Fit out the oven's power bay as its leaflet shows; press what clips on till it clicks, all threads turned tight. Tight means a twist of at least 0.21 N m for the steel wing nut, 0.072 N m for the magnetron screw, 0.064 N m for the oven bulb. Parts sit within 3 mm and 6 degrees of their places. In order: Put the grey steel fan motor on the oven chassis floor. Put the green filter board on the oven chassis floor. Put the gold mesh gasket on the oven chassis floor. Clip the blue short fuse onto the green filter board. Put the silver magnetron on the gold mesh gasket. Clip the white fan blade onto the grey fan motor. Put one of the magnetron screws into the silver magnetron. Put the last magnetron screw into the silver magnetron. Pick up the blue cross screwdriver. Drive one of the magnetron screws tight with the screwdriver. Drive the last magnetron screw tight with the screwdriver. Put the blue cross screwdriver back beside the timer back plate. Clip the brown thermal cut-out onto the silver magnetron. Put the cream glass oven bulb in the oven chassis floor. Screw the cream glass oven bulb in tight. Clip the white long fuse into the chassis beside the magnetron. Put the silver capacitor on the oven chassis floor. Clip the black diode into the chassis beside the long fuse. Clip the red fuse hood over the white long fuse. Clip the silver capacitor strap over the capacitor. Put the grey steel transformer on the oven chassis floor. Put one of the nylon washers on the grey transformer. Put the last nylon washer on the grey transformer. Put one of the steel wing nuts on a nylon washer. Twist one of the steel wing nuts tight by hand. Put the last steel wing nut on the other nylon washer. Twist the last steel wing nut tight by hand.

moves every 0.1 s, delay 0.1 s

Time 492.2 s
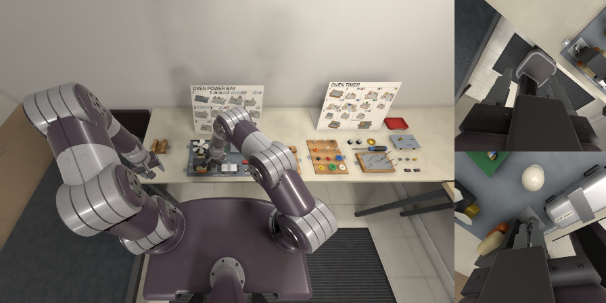C561 R486718350486599500592513462011e510599326 L423680322500600500588500547064e435558300

R501500499508446500500
R501501498508446500500
R501501499508446500500
R501501499508446500500
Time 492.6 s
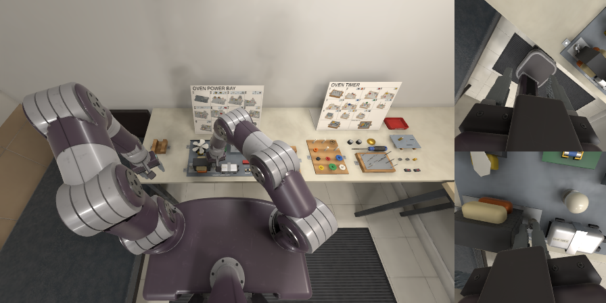C561 R486718350486599500590513542011e511600325 L423680322500600500588500547064e435558300

R501500499508446500500
R501501499508446500500
R501501499508447500500
R501501499507453500500
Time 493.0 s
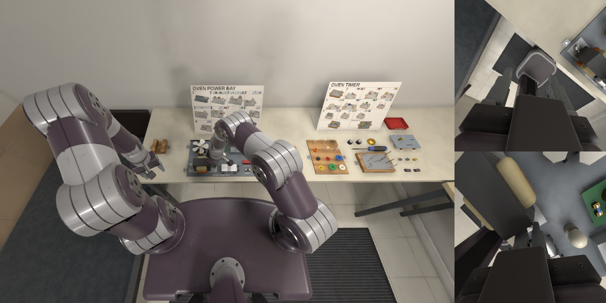C561 R486718350486599500530504595011e512601323 L423680322500600500588500547064e435558300

R501501499506463500500
R502503499503479500500
R501504499
R501506499
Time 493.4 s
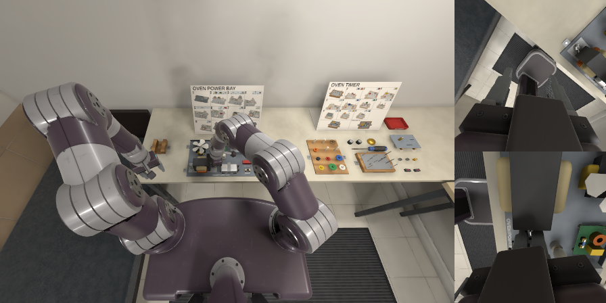C561 R487719350486599500476497597011e513602322 L423680322500600500588500547064e435558300

R501506499500503500500
R501504499498515500500
R500501499496530500500
R501501499494542500500
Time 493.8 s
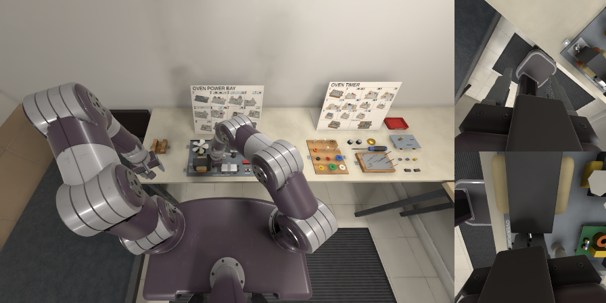C561 R487720350486599500484498599011e512604323 L423680322500600500588500547064e435558300

R501501499493550500500
R501501500493554501500
R501501500492554501500
R501501500492554500500
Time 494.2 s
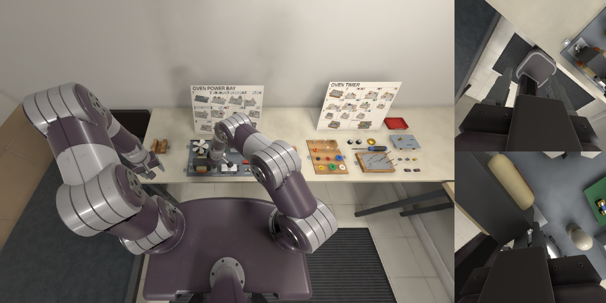C561 R486721350486599500553507585011e511603324 L423680322500600500588500547064e435558300

R501501500492554500500
R501501499492554500500
R501501499492555500500
R501501499492555500500
